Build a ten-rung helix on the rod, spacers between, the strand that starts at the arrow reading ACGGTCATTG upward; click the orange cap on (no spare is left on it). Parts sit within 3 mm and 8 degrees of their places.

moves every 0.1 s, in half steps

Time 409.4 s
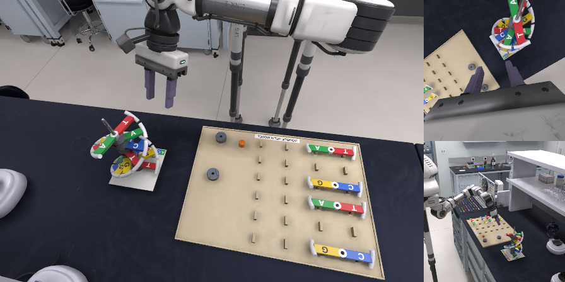C557 R466602342477590463415500552049e564562352

R581522438490506505500
R572546439489506507500
R559568450489506507500
R547582460489506507500
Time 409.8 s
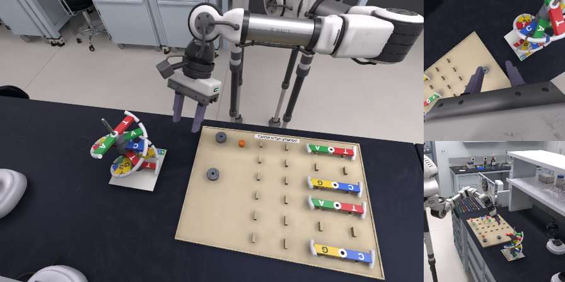C557 R479611331472586458417500556049e585571355

R538592467491504507500
R533596470491504507500
R532598471491504507500
R531596473491506507500
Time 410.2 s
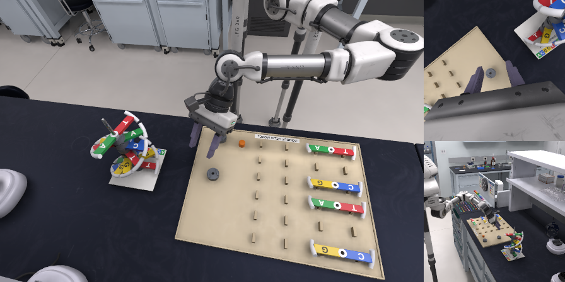C557 R488635324465581453419500559049e597585358

R528586476491504507500
R522572481493504506500
R516552487494502504500
R512534490
